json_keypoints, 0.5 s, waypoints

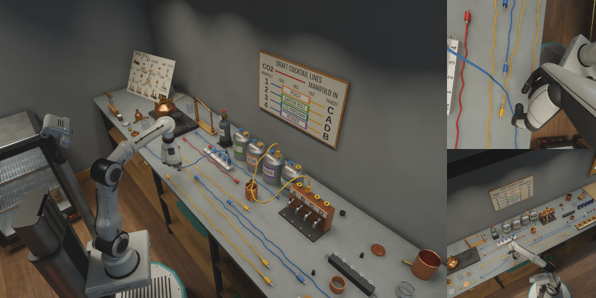R 412 460 922, 5 63 -77, -4 -77 -64, 18, tips 25 39 155, 24 95 157, 9 62 105, -14 57 94, -30 55 85. Base. Camera 446 -939 2029, 13 78 -61, 98 -21 -6
{"arm": {"points": [405.9, 384.2, 1014.3, 412.8, 475.0, 933.9, 411.3, 445.7, 909.6], "thumb": [24.5, 38.8, 154.7], "index": [24.0, 94.7, 156.7], "middle": [8.9, 61.6, 105.0], "ring": [-14.2, 56.9, 93.7], "little": [-30.1, 55.3, 84.6]}, "base": [0.0, 0.0, 0.000]}

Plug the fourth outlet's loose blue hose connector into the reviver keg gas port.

{"arm": {"points": [322.2, 450.0, 1034.9, 326.4, 520.1, 935.7, 304.6, 491.2, 921.9], "thumb": [24.3, 38.3, 154.5], "index": [24.2, 94.9, 156.3], "middle": [8.6, 61.3, 104.8], "ring": [-14.3, 57.1, 93.3], "little": [-29.6, 55.2, 84.7]}, "base": [0.0, 0.1, 0.000]}
